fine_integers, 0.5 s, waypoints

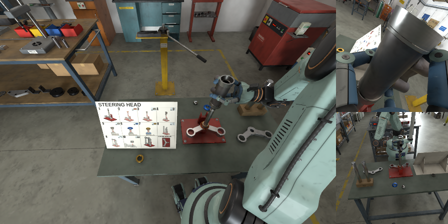R 371 -97 360, 40 92 -4, 92 -40 0, 54, tips 0 -30 143, 37 13 144, -36 9 144. Base. Camera 45 192 734, 57 -14 -81, -24 -97 0
37102,-9706,35975,-15410,-10116,-14825,5420,0,-2955,14309,3652,1294,14448,-3588,906,14352,0,0,0

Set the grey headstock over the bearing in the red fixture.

37047,-9776,21460,-15461,-10186,-14795,3947,-200,-2361,14107,1371,794,13957,-233,447,13343,9,-8,-1
